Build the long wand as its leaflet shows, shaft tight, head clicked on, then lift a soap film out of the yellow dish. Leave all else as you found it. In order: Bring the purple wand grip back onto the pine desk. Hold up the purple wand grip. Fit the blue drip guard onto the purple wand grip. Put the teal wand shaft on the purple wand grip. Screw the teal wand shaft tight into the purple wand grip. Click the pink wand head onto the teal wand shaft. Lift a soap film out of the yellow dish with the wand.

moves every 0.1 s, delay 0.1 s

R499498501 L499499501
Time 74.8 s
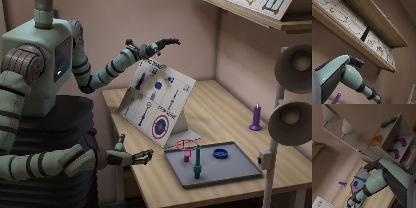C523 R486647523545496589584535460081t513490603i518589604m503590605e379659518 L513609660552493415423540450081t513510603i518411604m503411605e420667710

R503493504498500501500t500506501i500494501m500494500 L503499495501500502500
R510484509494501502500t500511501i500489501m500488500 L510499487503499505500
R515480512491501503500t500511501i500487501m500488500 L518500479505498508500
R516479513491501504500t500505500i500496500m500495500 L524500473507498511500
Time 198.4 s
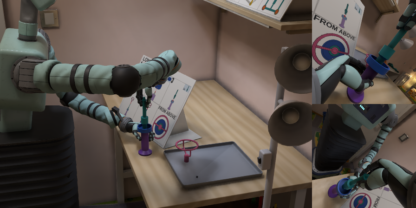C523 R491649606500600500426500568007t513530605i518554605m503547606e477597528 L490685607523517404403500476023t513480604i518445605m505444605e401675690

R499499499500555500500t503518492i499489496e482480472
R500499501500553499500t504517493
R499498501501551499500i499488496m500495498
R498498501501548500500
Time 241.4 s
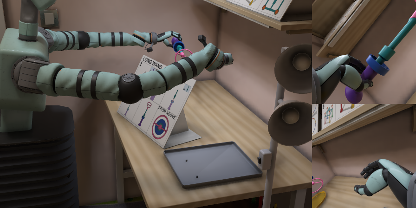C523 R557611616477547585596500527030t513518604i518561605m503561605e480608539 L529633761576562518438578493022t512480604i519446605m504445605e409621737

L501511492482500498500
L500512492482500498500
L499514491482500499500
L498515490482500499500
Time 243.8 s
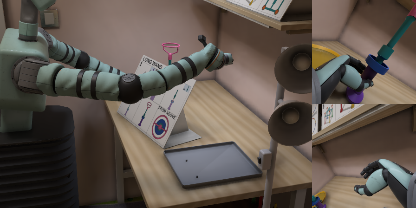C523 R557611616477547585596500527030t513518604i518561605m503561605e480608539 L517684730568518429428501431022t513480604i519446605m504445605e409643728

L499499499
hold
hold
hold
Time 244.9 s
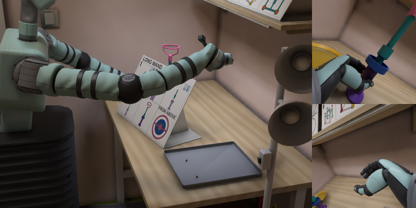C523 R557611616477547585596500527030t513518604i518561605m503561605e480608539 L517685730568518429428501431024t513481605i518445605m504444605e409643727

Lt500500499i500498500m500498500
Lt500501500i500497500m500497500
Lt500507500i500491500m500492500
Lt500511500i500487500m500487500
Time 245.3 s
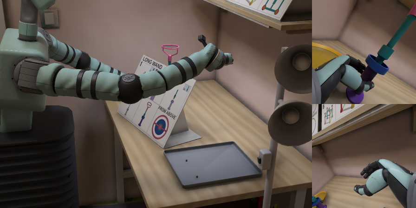C523 R557611616477547585596500527030t513518604i518561605m503561605e480608539 L517685730568518429428501431029t513483604i518442605m504442605e409643727

Lt500512500i500486500m500486500
Lt500507500i499491500m500491500
hold
hold
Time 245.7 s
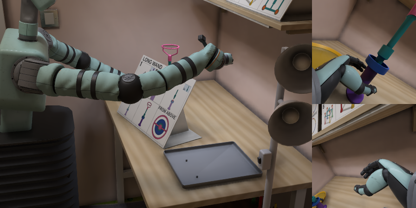C523 R557611616477547585596500527030t513518604i518561605m503561605e480608539 L517685730568518429428501431055t513495605i518428605m504427605e409643727

L495497504
L486497512
L479495519
L475491524
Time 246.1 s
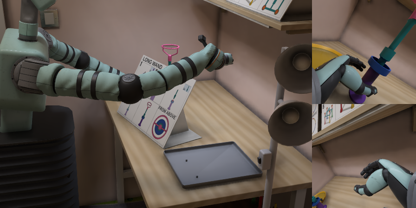C523 R557611616477547585596500527030t513518604i518561605m503561605e480608539 L515685733568518429428501431057t513496605i518427605m504427605e407642729

L475488523
L479489519
L486491512
L493495504
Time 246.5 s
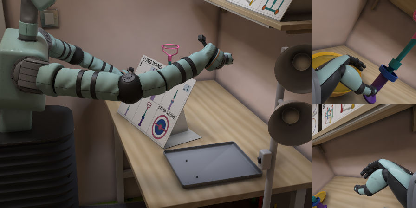C523 R557611616477547585596500527030t513518604i518561605m503561605e480608539 L505681743568518429428501431057t513496605i518426605m504426605e400638735

L498497500
hold
hold
hold
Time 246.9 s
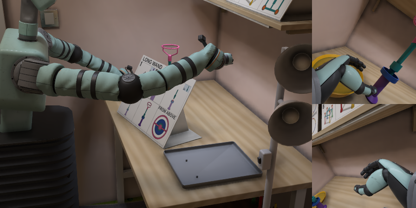C523 R557611616477547585596500527030t513518604i518561605m503561605e480608539 L504680745568518429428501431057t513496605i518426605m504426605e399637735

hold
hold
hold
hold
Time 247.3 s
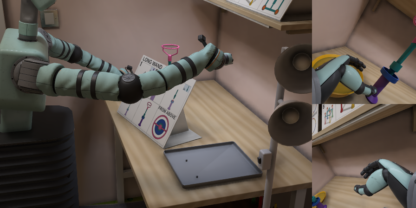C523 R557611616477547585596500527030t513518604i518561605m503561605e481608539 L504680745568518429428501431057t513496605i518426605m504426605e399637735

hold
hold
hold
hold
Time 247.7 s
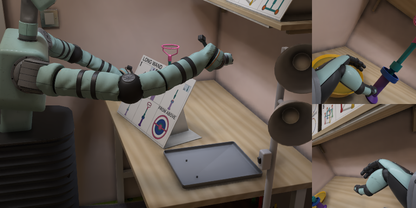C523 R557611616477547585596500527030t513518604i518561605m503561605e481608539 L504680745568518429428501431057t513496605i518426605m504426605e399637735

done
